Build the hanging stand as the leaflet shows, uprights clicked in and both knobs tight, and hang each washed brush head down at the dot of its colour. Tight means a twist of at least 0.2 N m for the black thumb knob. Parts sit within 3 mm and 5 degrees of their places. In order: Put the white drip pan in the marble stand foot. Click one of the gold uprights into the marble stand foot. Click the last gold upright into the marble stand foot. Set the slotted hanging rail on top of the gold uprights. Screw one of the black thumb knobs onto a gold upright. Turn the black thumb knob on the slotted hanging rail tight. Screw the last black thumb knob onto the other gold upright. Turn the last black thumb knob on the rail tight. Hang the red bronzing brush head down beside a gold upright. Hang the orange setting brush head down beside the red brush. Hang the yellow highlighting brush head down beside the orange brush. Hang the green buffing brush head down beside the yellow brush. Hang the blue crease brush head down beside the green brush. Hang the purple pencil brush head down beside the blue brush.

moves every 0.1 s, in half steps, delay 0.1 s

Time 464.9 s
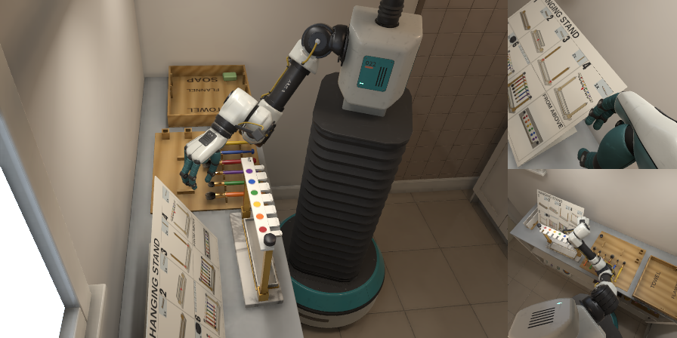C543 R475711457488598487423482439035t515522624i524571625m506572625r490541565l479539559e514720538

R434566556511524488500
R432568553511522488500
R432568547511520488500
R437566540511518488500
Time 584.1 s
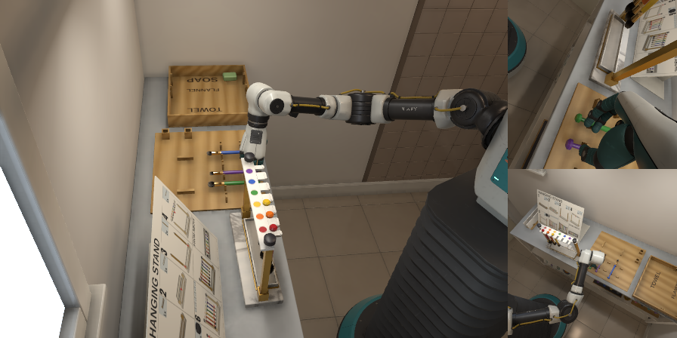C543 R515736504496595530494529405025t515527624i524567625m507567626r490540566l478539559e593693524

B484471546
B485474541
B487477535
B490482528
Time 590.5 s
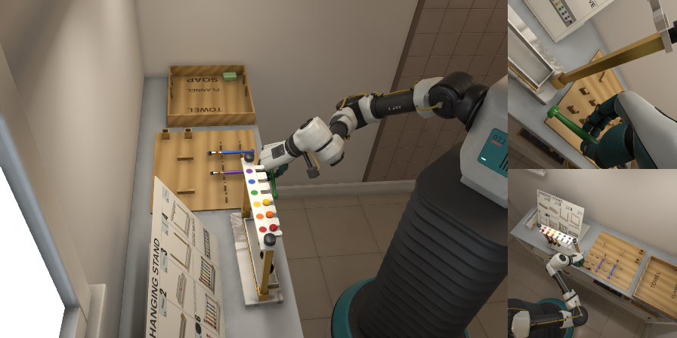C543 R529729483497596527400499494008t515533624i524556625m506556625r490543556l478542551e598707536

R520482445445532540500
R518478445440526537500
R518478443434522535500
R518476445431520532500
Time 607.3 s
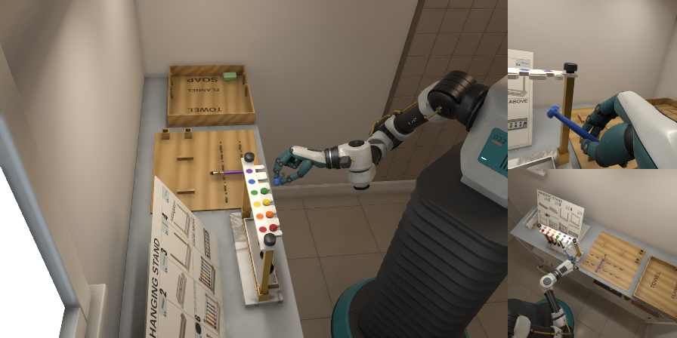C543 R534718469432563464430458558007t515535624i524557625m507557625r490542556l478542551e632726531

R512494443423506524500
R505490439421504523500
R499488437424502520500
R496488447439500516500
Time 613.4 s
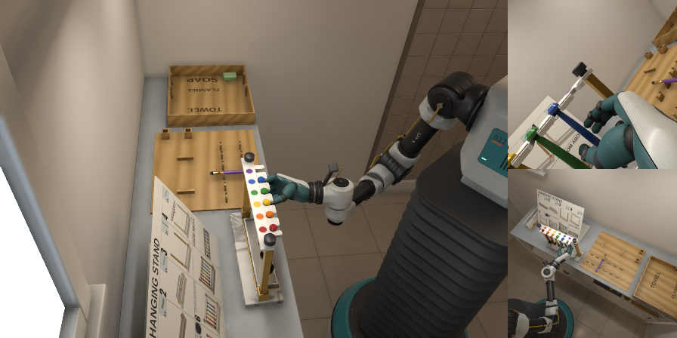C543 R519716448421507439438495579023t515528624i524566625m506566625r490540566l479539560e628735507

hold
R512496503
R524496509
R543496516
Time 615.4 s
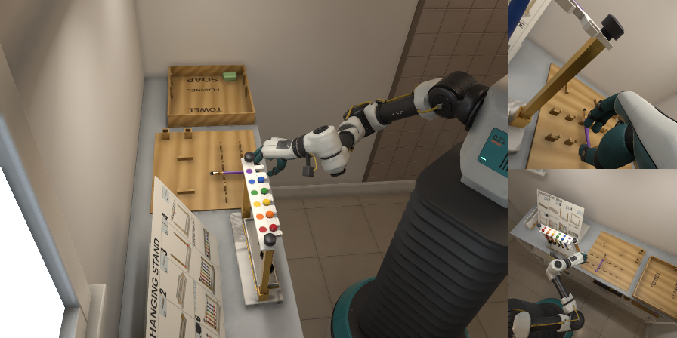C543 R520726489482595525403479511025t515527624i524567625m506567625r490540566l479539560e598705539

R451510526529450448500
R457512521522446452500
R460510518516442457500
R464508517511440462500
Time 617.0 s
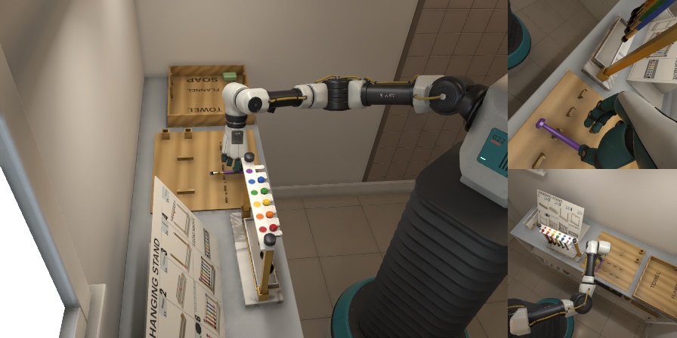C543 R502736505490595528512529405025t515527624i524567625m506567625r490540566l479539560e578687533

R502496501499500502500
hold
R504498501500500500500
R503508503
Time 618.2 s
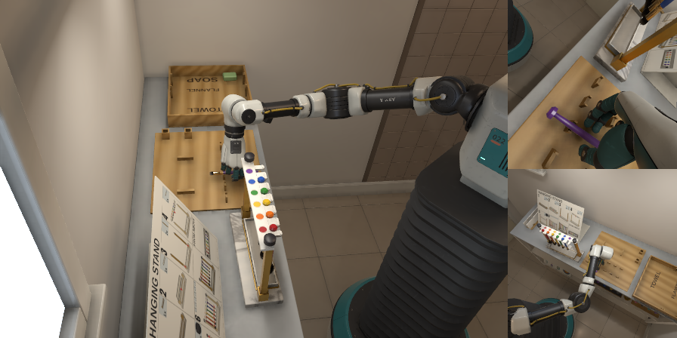C543 R501749509490595528512529405025t515527624i524567625m506567625r490540566l479539560e579692529

hold
hold
R502496499
hold
R502496499501500498500t500502500i499499500m500499500
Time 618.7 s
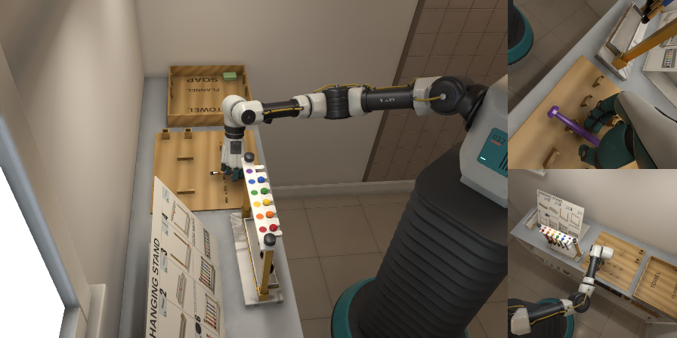C543 R501749509490595528512529405025t515527624i524567625m506567625r490540566l479539560e579692529

R502496499501502498500t500506499i499497500m500497499r500500499l500500499
Rt500505500i500495500m500495500r500500501l500500499
R505498497t500504500i500495500m500495500l500500501
Rt500503500i500495500m500496500r500500501l500500501
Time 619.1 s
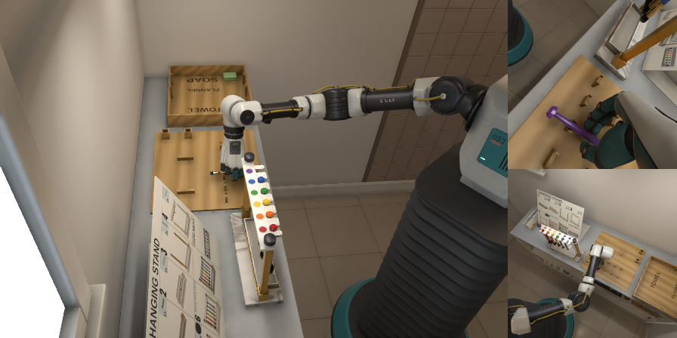C543 R501749509491595528511529405015t515532624i524562625m506562625r490540566l479539559e578693528

Rt500504500i500495500m500495500
Ri500495500m500495500
Rt499504500i500495500m500495500
Rt500501500i500499500m500499500
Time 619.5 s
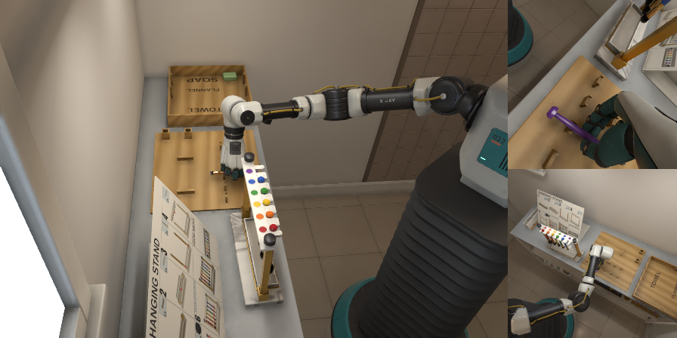C543 R501749509491595528511529405009t515534625i524557626m506557626r490540566l479539560e578693528

Rt500506498i500498499m500498499r500500499l500500499
Rt501511496i499496498m500497498r500500497l500500497
Rt501513496i499495498m500495497l501500497
R502494499t501511496r500500497
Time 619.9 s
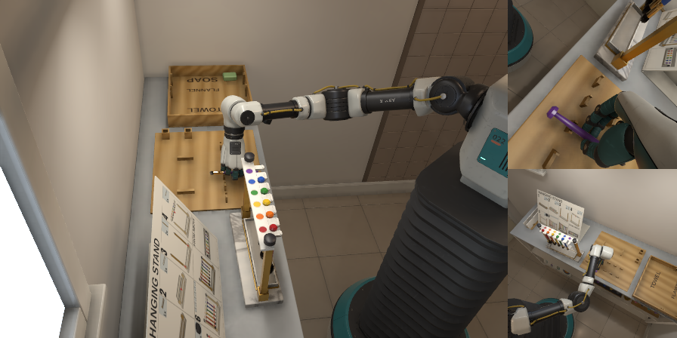C543 R501749509491595528511529405007t516535624i524557625m507557625r490540564l479539558e578693528

R502484499t501511497i499494498m499494498r500500497l501501497
R504472499
R504448499502502501500r500500497l500500498
R504430499504506499500t501512496r500500497l500500498
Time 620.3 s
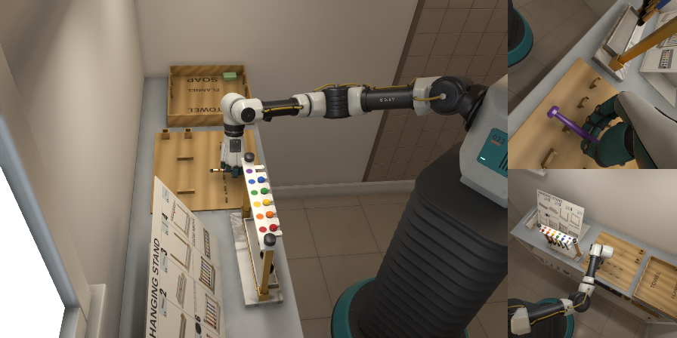C543 R501744509491595529511530405007t516535624i524557625m506557626r491540561l479540555e578690530

R506426493510520501500
R510436486518538503500r500501497l500501498
R514450479526556505500
R519464476528570510500
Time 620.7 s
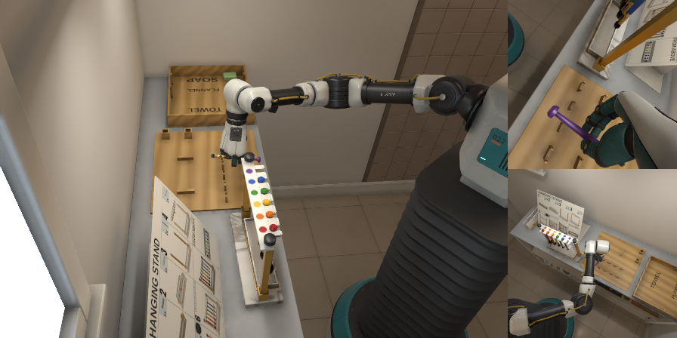C543 R503731507499591542485542410007t516535624i524557625m506557626r491541558l479541552e579685534

R524474474526576518500r499501499l500501499
R529480473523576523500
R533482472516576530500
R537484473509574536500r500501499
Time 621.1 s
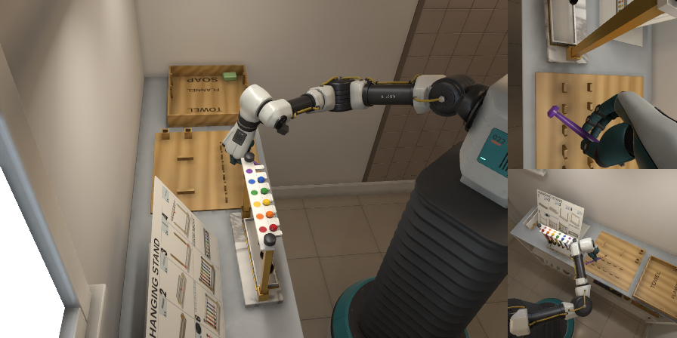C543 R509726502512584554434547441007t516535624i524557625m506557626r490541557l478541551e582690535

R539486474502570542500
R539488474496566545500
R543490473488562549500
R543492473483558551500
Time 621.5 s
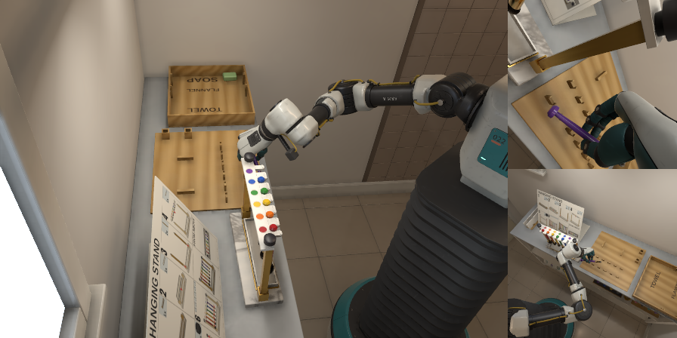C543 R517724496508589545403518483007t516535624i524557625m506557626r490542556l478542551e587693539

R543494473477554552500
R542494470470550554500
R542494468464546554500
R543496466457542556500
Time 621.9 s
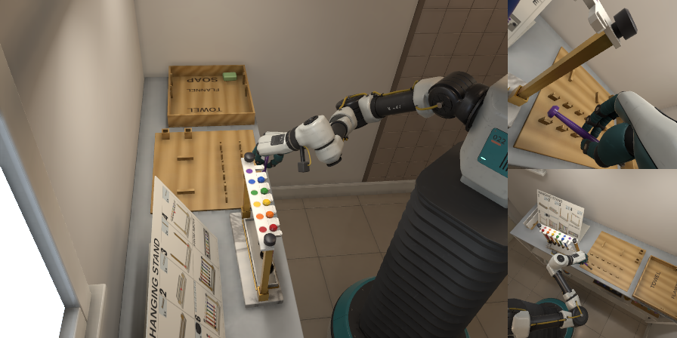C543 R525723489484596525405478521007t516535624i524557625m506557626r490542556l478542551e599710534

R539496465453536555500
R535496464449534556500
R531496463445530555500
R528496460441526554500
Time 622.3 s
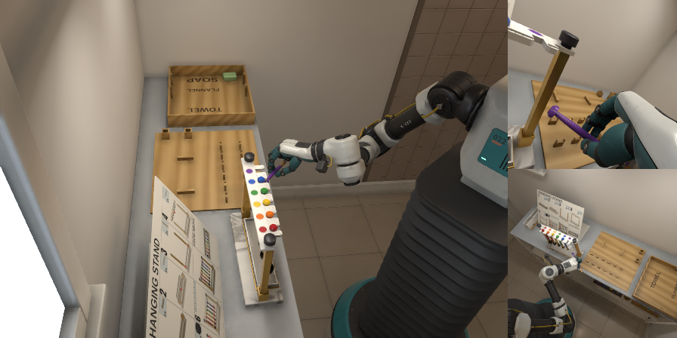C543 R532722481448585498429458557007t516535624i524557625m506557626r490542556l478542551e621728523

R524496459440520551500
R518494457438516549500
R511492455436514548500
R505488454435512546500
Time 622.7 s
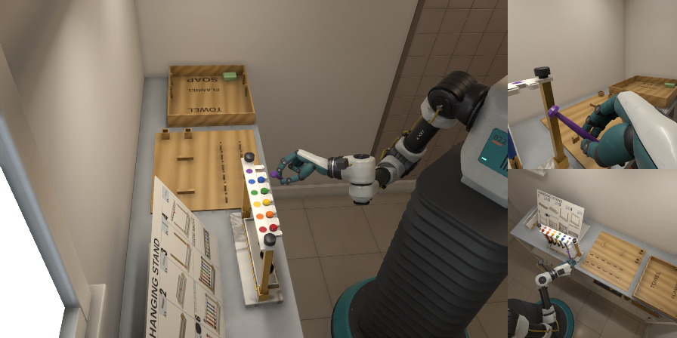C543 R535719471419553475454469583007t516535624i524557625m506557626r490542556l478542551e639735511

R498484449435508544500
R493480450438506541500
R491482460451504532500
R493486475469502520500
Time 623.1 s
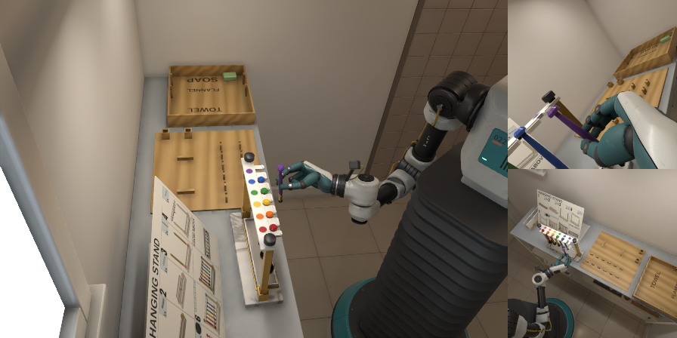C543 R533714461407513465464495593007t516535624i524557625m506557626r490542556l478542551e643737501

R497492489485500510500
R499496496
hold
hold
R492498498502500501500
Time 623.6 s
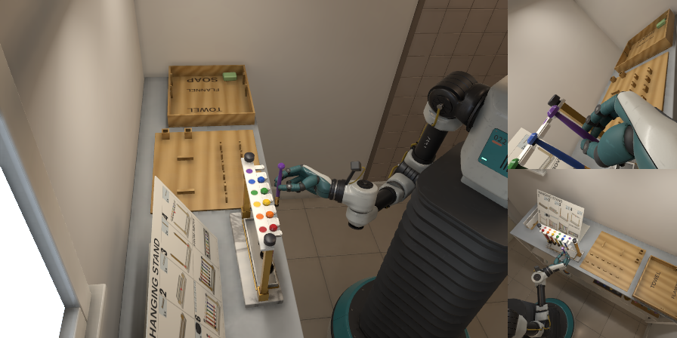C543 R532713460407507465464500593007t516535624i524557625m506557626r490542556l478542551e642737500

R482496497503500503500
R468496495503500503500
R460498493503500503500
R459498492504500501500
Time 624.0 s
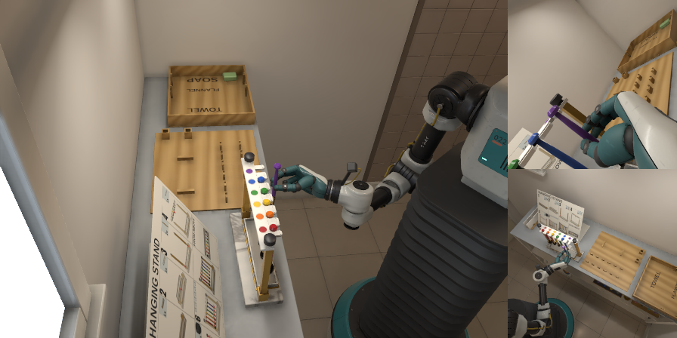C543 R527713459407506465464498593007t516535624i524557625m506557626r490542556l478542551e635737500

R465496492
R471496494
R476498495
R487500496
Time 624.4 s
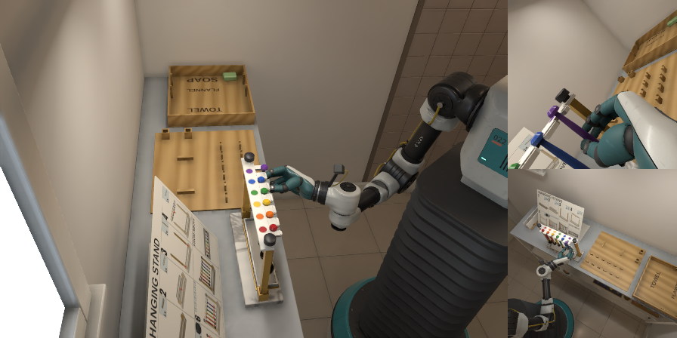C543 R519713458407506465464496593007t516535624i524557625m506557626r490542556l478542551e629736499

R493500496
R499502498
R501504498
R502504499
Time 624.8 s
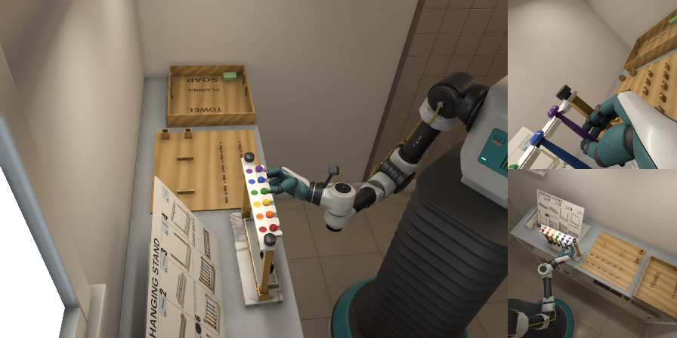C543 R518714458407506465464496593007t516535624i524557625m506557626r490542556l478542551e628736499

R502502499
hold
hold
Rt500508498i499495499m500496498r500501500
Rt500503499i500498499m500498499
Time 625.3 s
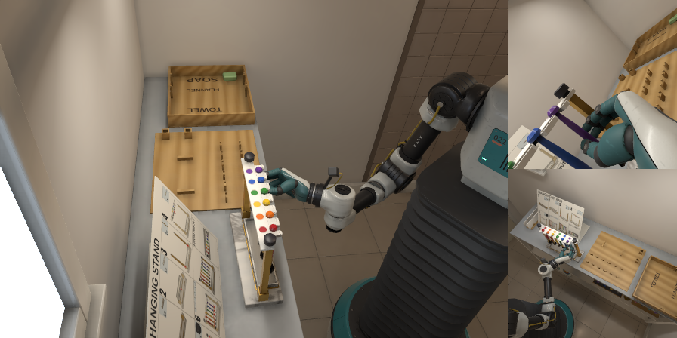C543 R518715458407506465464496593007t516535624i524557626m506557626r490542556l478542551e628736499

Rt500499500i500501500m500501500r500499500
Rt500497500i500504500m500503500r500499500
Rt500496500i500505500m500506500
Rt500493500i500508500m500508500r500500503l500499501
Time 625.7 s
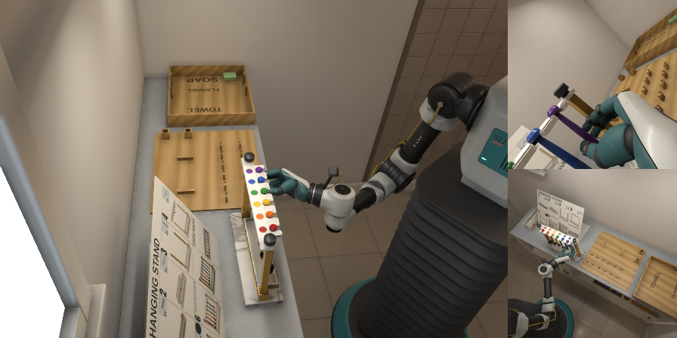C543 R518715458407506465464496593013t516532624i524560626m506560625r490542556l478542551e628736499

Rt500496500i500505500m500506500r500499504l500498505
Rm500503500r500499507l500499504
hold
Rr500500504l500500502
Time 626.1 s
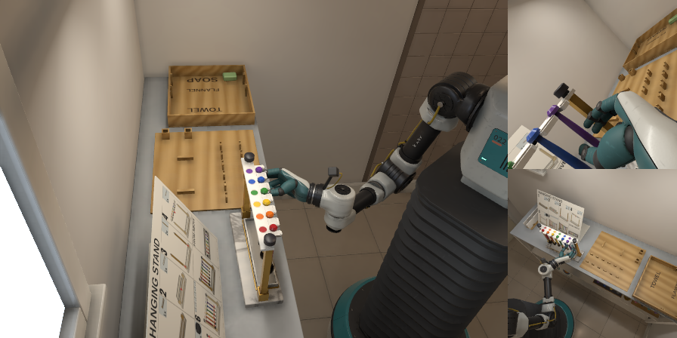C543 R518715458407506465464496593023t516528624i524565626m506566626r490541563l478540556e628736499

R502496501
R508494502r500500502
R516496502l501500502
R534498505
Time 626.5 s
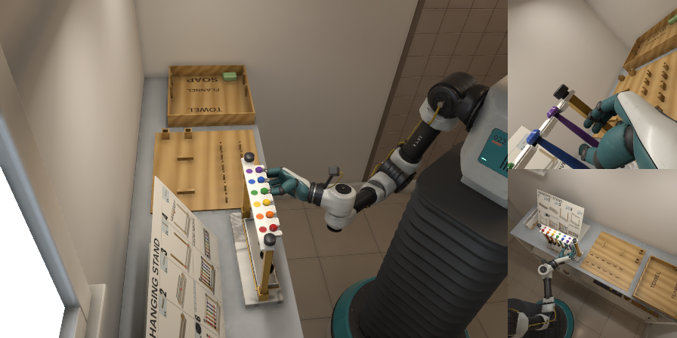C543 R519715458407506465464496593023t516528624i524565626m506566626r490541565l478540557e629736500

R552498513
R567494521l500499501
R573492529
R574488538
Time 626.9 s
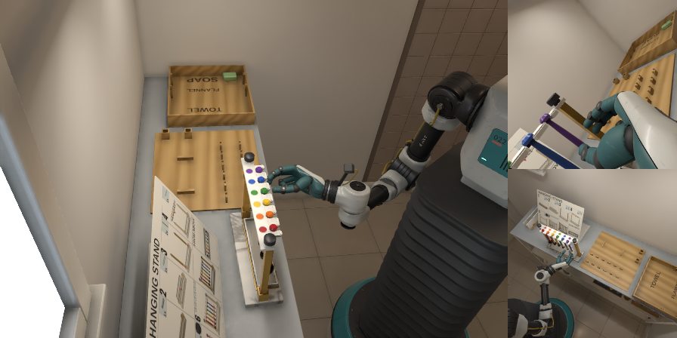C543 R532714463407506465464496593023t516528624i524565626m506566626r490541566l479539559e641736505

R576484547
R573482550
R567482548
R550484535
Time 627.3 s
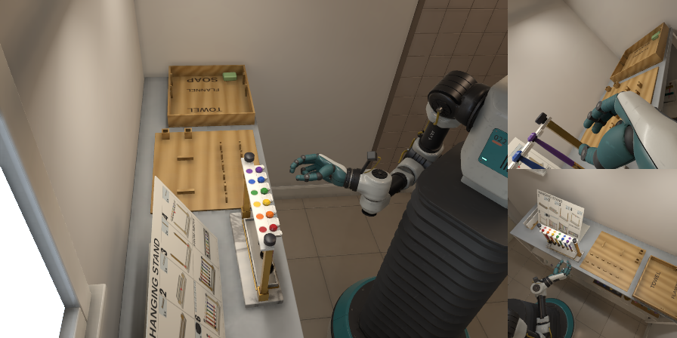C543 R548711474407506465464497593023t516528624i524565626m506566626r490541566l479539559e656731518

R532488519
R515494506
R504498499
hold
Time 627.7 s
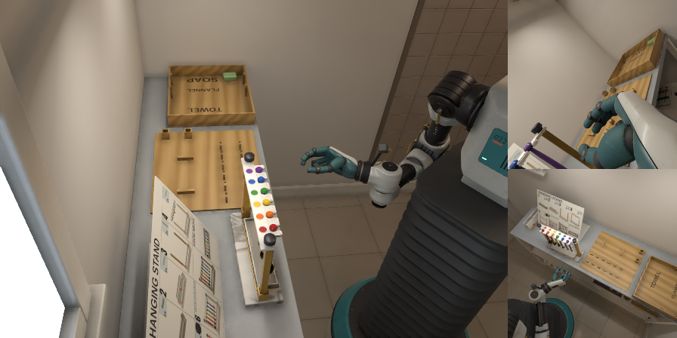C543 R553710477407506465464496593023t516528624i524565626m506566626r490541566l479539559e660729522

hold
hold
hold
R499498498
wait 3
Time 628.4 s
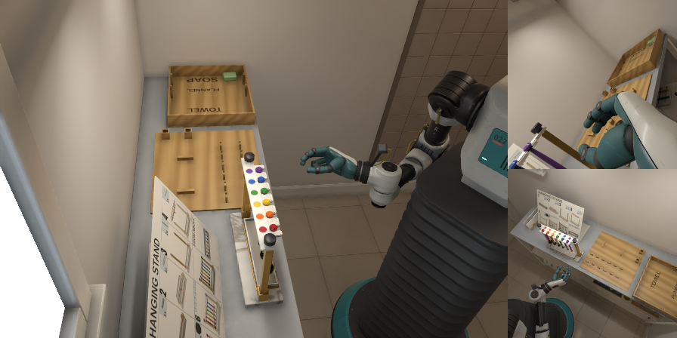C543 R552710477407506465464496593023t516528624i524565626m506566626r490541566l479539559e659729522

hold
hold
hold
hold
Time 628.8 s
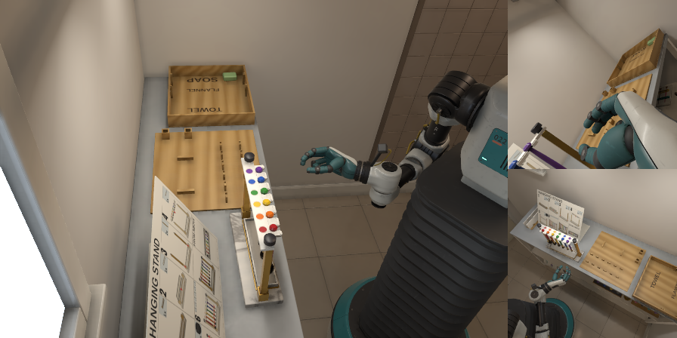C543 R552710477407506465464496593023t516528624i524565626m506566626r490541566l479539559e659729522

hold
hold
hold
hold
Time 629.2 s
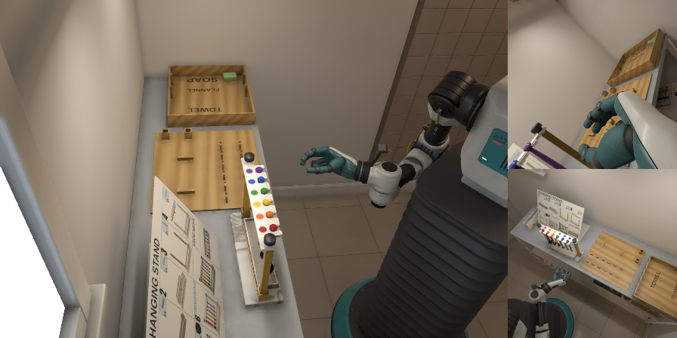C543 R552710477407506465464496593023t516528624i524565626m506566626r490541566l479539559e659729522

done
